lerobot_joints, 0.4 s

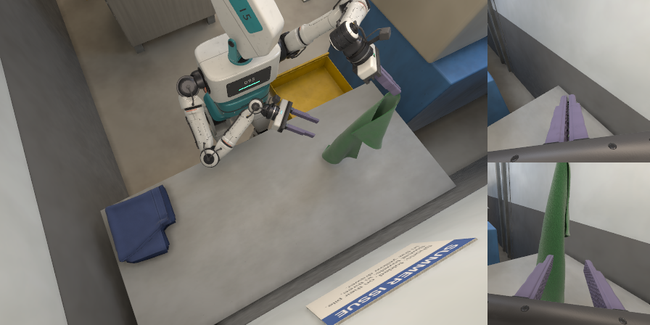R joints 55 9 -69 129 3 -73 53, 427 160 1127, 70 70 -17, 71 -71 0, 59. L joints -28 145 70 87 80 -104 92, 520 337 1402, 63 55 -55, 75 -61 26, 3. Torso joints 367. Base. Camera 770 -307 2154, -31 13 -94, 44 90 -2
{"right_j1.pos": 55.4, "right_j2.pos": 9.3, "right_j3.pos": -68.7, "right_j4.pos": 129.3, "right_j5.pos": 3.0, "right_j6.pos": -72.7, "right_j7.pos": 52.9, "right_grip.pos": 46, "left_j1.pos": -27.7, "left_j2.pos": 144.8, "left_j3.pos": 70.1, "left_j4.pos": 87.0, "left_j5.pos": 79.7, "left_j6.pos": -103.9, "left_j7.pos": 91.9, "left_grip.pos": 2, "t1.pos": 366.7, "forward.pos": 0.0, "left.pos": 0.0, "turn_left.pos": 0.0}

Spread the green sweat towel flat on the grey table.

{"right_j1.pos": 58.3, "right_j2.pos": 11.8, "right_j3.pos": -66.3, "right_j4.pos": 121.8, "right_j5.pos": 12.3, "right_j6.pos": -59.0, "right_j7.pos": 48.6, "right_grip.pos": 34, "left_j1.pos": -27.7, "left_j2.pos": 144.9, "left_j3.pos": 70.1, "left_j4.pos": 87.0, "left_j5.pos": 79.7, "left_j6.pos": -104.0, "left_j7.pos": 91.9, "left_grip.pos": 0, "t1.pos": 366.8, "forward.pos": 0.0, "left.pos": 0.0, "turn_left.pos": 0.0}
